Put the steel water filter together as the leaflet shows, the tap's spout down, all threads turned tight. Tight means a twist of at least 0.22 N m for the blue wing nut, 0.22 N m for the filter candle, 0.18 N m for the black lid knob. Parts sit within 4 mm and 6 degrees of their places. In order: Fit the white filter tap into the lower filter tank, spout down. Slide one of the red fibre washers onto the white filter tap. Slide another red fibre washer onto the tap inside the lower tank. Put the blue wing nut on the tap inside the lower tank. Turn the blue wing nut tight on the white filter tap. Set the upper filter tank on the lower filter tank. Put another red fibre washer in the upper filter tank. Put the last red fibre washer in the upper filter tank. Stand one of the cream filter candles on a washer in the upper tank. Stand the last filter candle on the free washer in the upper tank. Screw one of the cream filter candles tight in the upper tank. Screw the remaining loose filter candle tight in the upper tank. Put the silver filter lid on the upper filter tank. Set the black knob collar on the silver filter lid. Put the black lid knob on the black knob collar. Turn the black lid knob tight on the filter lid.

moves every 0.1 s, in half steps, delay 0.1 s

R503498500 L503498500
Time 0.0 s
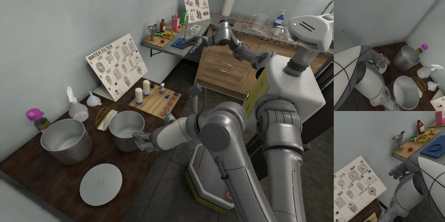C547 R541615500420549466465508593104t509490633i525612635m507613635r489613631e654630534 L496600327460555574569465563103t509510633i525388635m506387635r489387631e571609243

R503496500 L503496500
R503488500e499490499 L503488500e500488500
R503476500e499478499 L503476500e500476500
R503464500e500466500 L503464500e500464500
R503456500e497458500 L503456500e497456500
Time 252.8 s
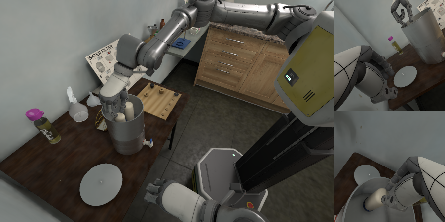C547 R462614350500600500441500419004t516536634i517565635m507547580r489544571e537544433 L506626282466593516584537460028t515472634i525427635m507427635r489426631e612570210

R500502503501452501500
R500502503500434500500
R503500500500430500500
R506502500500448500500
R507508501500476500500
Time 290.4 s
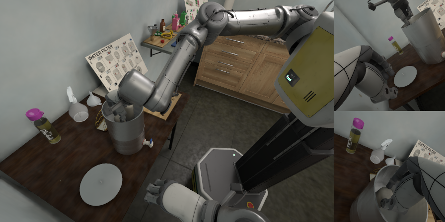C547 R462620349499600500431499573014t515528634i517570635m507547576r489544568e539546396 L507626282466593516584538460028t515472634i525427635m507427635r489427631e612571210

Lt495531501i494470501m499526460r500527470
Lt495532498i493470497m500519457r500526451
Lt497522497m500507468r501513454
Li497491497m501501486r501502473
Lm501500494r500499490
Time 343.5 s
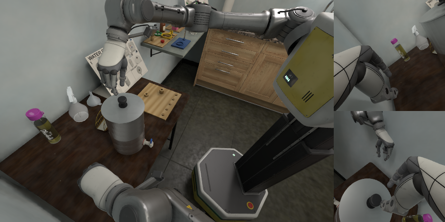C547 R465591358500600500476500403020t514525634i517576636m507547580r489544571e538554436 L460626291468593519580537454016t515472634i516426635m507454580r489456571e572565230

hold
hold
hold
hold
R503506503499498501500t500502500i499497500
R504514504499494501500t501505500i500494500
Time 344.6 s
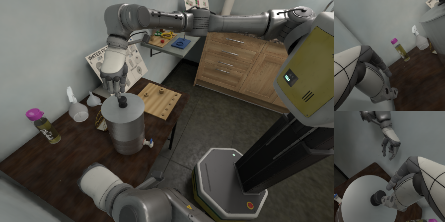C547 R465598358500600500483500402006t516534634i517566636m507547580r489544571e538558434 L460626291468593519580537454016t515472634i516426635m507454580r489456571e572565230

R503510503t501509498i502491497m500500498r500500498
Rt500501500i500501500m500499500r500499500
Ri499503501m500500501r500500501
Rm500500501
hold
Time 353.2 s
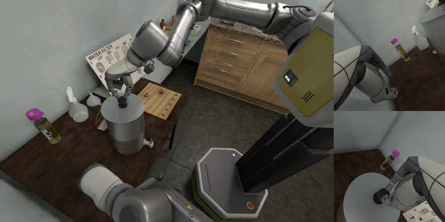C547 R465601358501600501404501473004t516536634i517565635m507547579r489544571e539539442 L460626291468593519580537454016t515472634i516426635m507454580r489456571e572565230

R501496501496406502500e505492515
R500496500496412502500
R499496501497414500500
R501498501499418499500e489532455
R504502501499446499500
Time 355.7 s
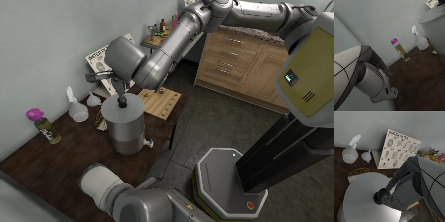C547 R465602359500600499469501595005t516535634i517565636m507547580r489544571e540537394 L460626290468593519580537454016t515472634i516426635m507454580r489456571e571565230

R506490505501502501500
Rt500501500
hold
hold
R501498501500470500500
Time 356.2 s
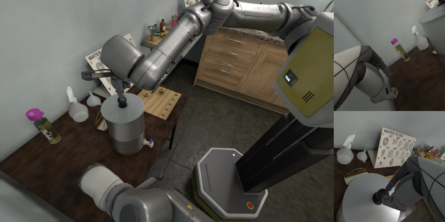C547 R465601359500600500471500596004t516536634i517565635m507547580r489544571e540536394 L460626290468593519580537454016t515472634i516426635m507454580r489456571e572565230

R502498504500428500500e487466583
R503496508499400501500
R505498507497388500500e494464619
R506500503497384500500e500482616
R503498500500382500500
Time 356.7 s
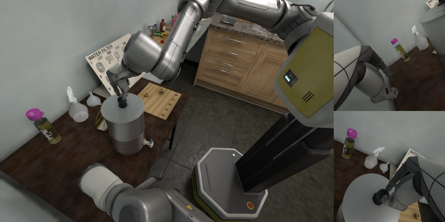C547 R465601359500600500414500551004t516536634i517565635m507547580r489544571e538527421 L460626291468593519580537454016t515472634i516426635m507454580r489456571e571565230

R503500500497382500500e507504599
R501498501497382500500
R504498504497390500500
R504496504497404500500e507498531
R501496501496416502500
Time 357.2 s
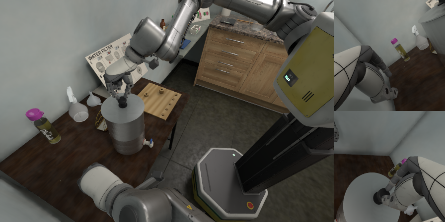C547 R465601358501600501412501453004t516536634i517565635m507547580r489544571e540526440 L460626291468593519580537454016t515472634i516426635m507454580r489456571e572565230

R500494500496422502500
R500496500497422500500e487578499
R503498503500422500500e482606487
R503504506500438500500
R504508504499468499500
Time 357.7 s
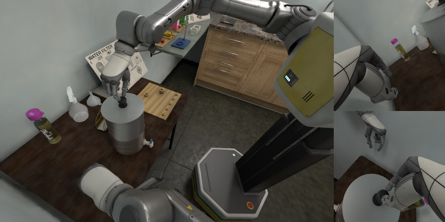C547 R465601358500600500463500407004t516536634i517565635m507547580r489544571e538541440 L460626290468593519580537454016t515472634i516426635m507454580r489456571e572565230

R506510503
R504510501
R503510503501518501500i500501500e501488499
R503510503501548501500e505460513
R503510506500570500500t500501500e508444515
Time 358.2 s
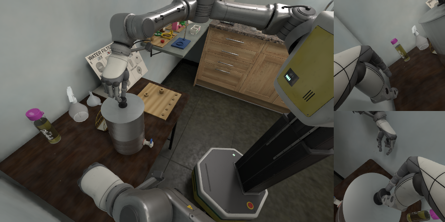C547 R465602358500600500462500408004t516536634i517565635m507547580r489544571e539538441 L460626291468593519580537454016t515472634i516426635m507454580r489456571e571565230

R504510504499578499500e506446503
R504510504500578500500e504458490
R504510501500578500500e499478480
R504510501500588500500
R503510503500602500500
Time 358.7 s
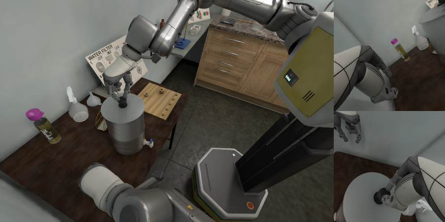C547 R465602358501600500408500461004t516536634i517565635m507547580r489544571e540528439 L460626291468593519580537454016t515472634i516426635m507454580r489456571e571565230

R503510503500612500500e485510424
R503510503500618500500e487508401
R503510503501620501500e490512383
R504510501503618500500
R504510501503616500500i499501501
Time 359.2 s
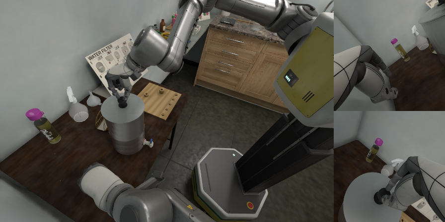C547 R465602359500600498414501551004t516536634i517565635m507547580r489544571e537529416 L460626290468593519580537454016t515472634i516426635m507454580r489456571e571565230

R504510501503610500500
R504506501503592500500
R504496501503554500500
R506488503
hold
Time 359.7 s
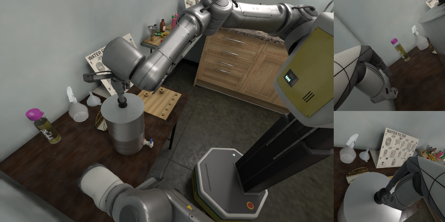C547 R465602358501600499470501595004t516536634i517566636m507547580r489544571e540537394 L460626290468593519580537454016t515472634i516426635m507454580r489456571e571565230

R506492505
R504494504i500499499
hold
R501498501500488500500e501496501
R502500504499450501500
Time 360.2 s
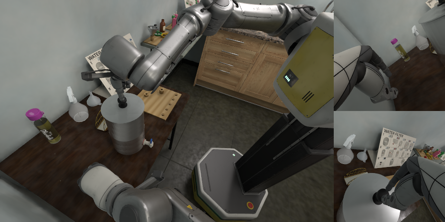C547 R465601358500600500467500595004t516536634i517565635m507547580r489544571e539536395 L460626290468593519580537454016t515472634i516426635m507454580r489456571e572565230

R503498506499414501500
R505496507499392501500e490460618
R504498504499384499500e498470615
R504498501499382499500
R503500500497382500500
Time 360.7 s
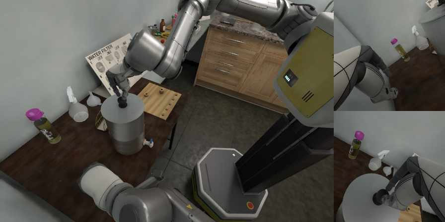C547 R465601359500600501409500541004t516536634i517565635m507547580r489544571e538527424 L460626291468593519580537454016t515472634i516426635m507454580r489456571e571565230

R501498501497382500500e510508596
R502498504497386500500
R503496503496398502500e509498543
R501496501496412502500
R501494501497420500500
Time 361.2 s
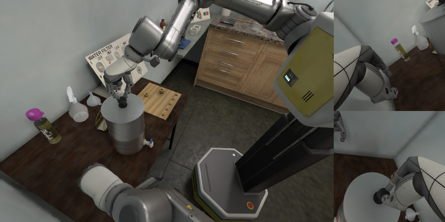C547 R465601358500600501415501447004t516536634i517565635m507547580r489544571e540526440 L460626291468593519580537454016t515472634i516426635m507454580r489456571e572565230

R500496500497422500500e492556503
R501498501499422501500e484592494
R503502506500426500500
R504506504499452499500
R504508501
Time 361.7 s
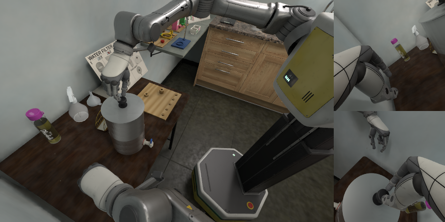C547 R465601358500600500467500406004t516536634i517565635m507547580r489544571e538541439 L460626291468593519580537454016t515472634i516426635m507454580r489456571e571565230

R504510501
R506512503501506501500
R503512503501532501500e502482507
R503512503500560500500t500499500
R503512503500574500500
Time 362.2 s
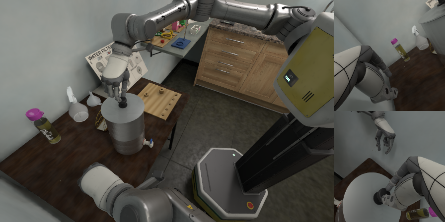C547 R465602358500600500450500413003t516537634i517565635m507547580r489544571e539536441 L460626291468593519580537454016t515472634i516426635m507454580r489456571e571565230

R503512503499578499500e505450494
R503512503499580499500t500499501
R506512503500582500500i500501501
R506512503500594500500
R504512501500608500500t500498501e487506437
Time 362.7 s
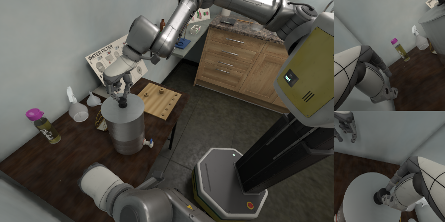C547 R465602359501600500408501461003t516537634i517565636m507547580r489544571e539528438 L460626291468593519580537454016t515472634i516426635m507454580r489456571e571565230

R503512500501616501500e486508411
R503512500501620501500e488512392
R504512501501620501500t499497501e490526377
R503512503501616501500e495534369
R503512500503610500500
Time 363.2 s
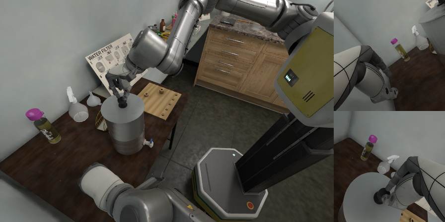C547 R465602359500600498420501560003t516537634i517565636m507547580r489544571e537530413 L460626291468593519580537454016t515472634i516426635m507454580r489456571e571565230

R503512500503602500500
R504504501503576500500t499497501i499501500
R504494501
R503490503503510503500t499496500
R504490504
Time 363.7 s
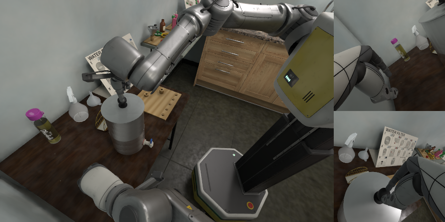C547 R465602358501600499470501596006t516534635i517566636m507547580r489544571e540537394 L459626290468593519580537454016t515472634i516426635m507454580r489456571e571565230

Rt500501499
Ri500499500
Rt500502500
hold
R503498503500490500500t500501500
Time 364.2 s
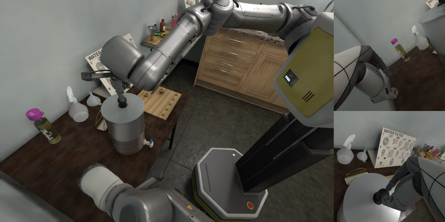C547 R465601358500600500471500596005t516535635i517565636m507547580r489544571e540537394 L460626290468593519580537454016t515472634i516426635m507454580r489456571e572565230

R503498503500452500500
R503498506500416500500e488462600
R503498508499394501500
R503498506497386500500e497470619
R503498503499382499500
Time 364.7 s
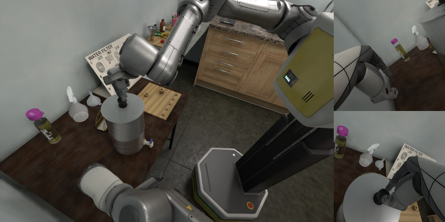C547 R465601359500600500421500561004t516536634i517565636m507547580r489544571e537528418 L460626291468593519580537454016t515472634i516426635m507454580r489456571e571565230

R503498500499382499500e508494604
R503498500497382500500
R503498503497384500500
R502498504496396502500e509502549
R502496504496410502500
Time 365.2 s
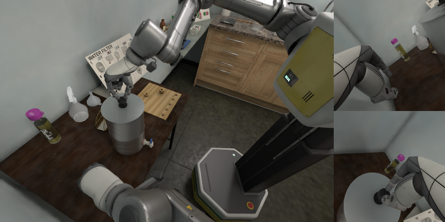C547 R465601358501600501407501462004t516536634i517565636m507547580r489544571e540527439 L460626291468593519580537454016t515472634i516426635m507454580r489456571e572565230

R501494501497420500500
R500496500497422500500e492550500
R501498499499422501500e487592496
R503500506499426501500
R505506507499450499500
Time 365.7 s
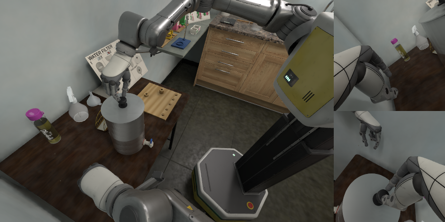C547 R465601358499600500456500410004t516536634i517565636m507547580r489544571e539539440 L460626290468593519580537454016t515472634i516426635m507454580r489456571e572565230

R506508503
R504510501
R504512501501502501500
R503512503501528501500e502482504
R502512504501558499500i500501500e508442510
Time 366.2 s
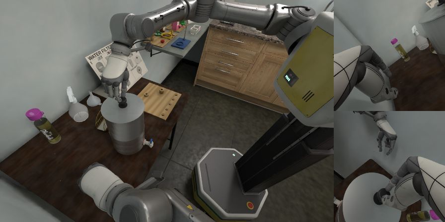C547 R465602358499600499468499405004t516536634i517564636m507547580r489544571e538540440 L460626291468593519580537454016t515472634i516426635m507454580r489456571e572565230

R503512503500574500500e509432505
R503512503500578500500e508446497
R504512504499578499500
R504512504499578499500t500501500i500502500
R504512501500590500500
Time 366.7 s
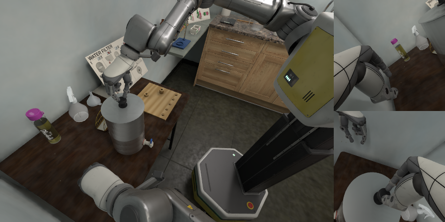C547 R465602358501600500417500445004t516536634i517565636m507547580r489544571e540527439 L460626291468593519580537454016t515472634i516426635m507454580r489456571e571565230

R504512501500606500500e487510443
R504512501501614501500e486508417
R503512500501618501500e488512397
R503512500501618501500t500499500i499500500e490520380
R501510501503618500500e498532371
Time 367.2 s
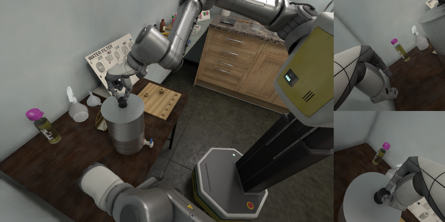C547 R465602359500600498407501537004t516537634i517566635m507547580r489544571e538528420 L460626291468593519580537454016t515472634i516426635m507454580r489456571e571565230

R501510501503614500500e505544364
R503510500503608500500
R504504501503582500500t500500501
R504494501503542500500
R504488501
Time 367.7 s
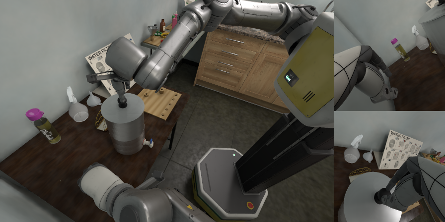C547 R465602358501600499469502595004t516536634i517566635m507547580r489544571e540537394 L460626290468593519580537454016t515472634i516426635m507454580r489456571e571565230

hold
R506492505
Ri500499500
Rt500500499
R500498503500476503500
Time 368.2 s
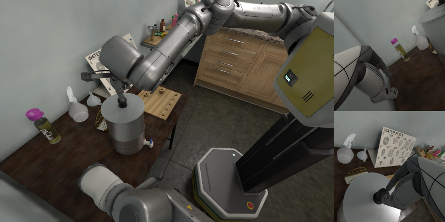C547 R465601358501600499471501596005t516536635i517566635m507547580r489544571e540536393 L460626291468593519580537454016t515472634i516426635m507454580r489456571e572565230

R500498503500436503500
R503498506500404500500e488454605
R505498507499390499500
R504498504497384500500
R503498503497382500500e504490614
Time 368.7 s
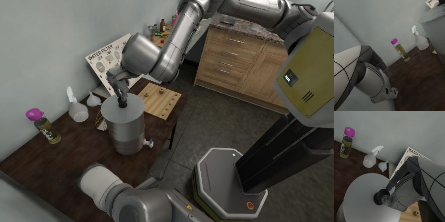C547 R465601358500600500411500545005t516536634i517565635m507547580r489544571e538527420 L460626291468593519580537454016t515472634i516426635m507454580r489456571e571565230

R503498503499382501500
R503498503497382500500
R503498503497388500500e509510565
R502498504497404500500e507496531
R501496501496418502500
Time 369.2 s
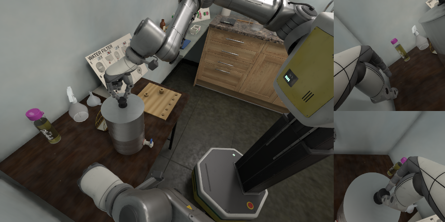C547 R465602358501600501414501449005t516536634i517565635m507547580r489544571e540526439 L460626291468593519580537454016t515472634i516426635m507454580r489456571e572565230

R500494500496424502500
R501496501499426501500e489564503
R501498501500426500500
R503502506500432500500
R503504503499456499500
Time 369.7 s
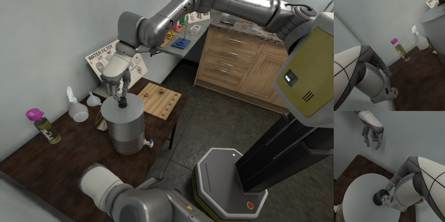C547 R465601358500600500463500407005t516536634i517565635m507547580r489544571e538538439 L460626291468593519580537454016t515472634i516426635m507454580r489456571e572565230

R504508501
R504510501
R504512504501508501500
R503512503501534501500
R503512503500562500500
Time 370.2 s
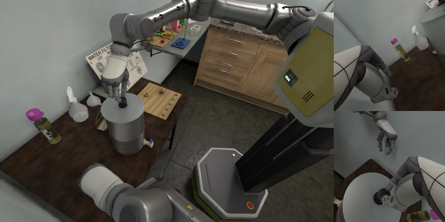C547 R465602358500600500466500406004t516536634i517565635m507547580r489544571e538538439 L460626291468593519580537454016t515472634i516426635m507454580r489456571e572565230

R503510503500576500500e509440505
R504512504500578500500t500501501
R503512503500576500500
R504512501497578500500
R504512501499594501500
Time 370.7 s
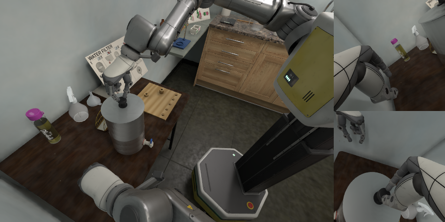C547 R465602358500600500412500453004t516536634i517565635m507547580r489544571e540527439 L460626291468593519580537454016t515472634i516426635m507454580r489456571e571565230

R504512501500608500500e487508437
R503512500500616500500e486508411
R503512500501618501500e488516394
R503512500501618501500t500499500e492524379
R501512501501618501500e498534368
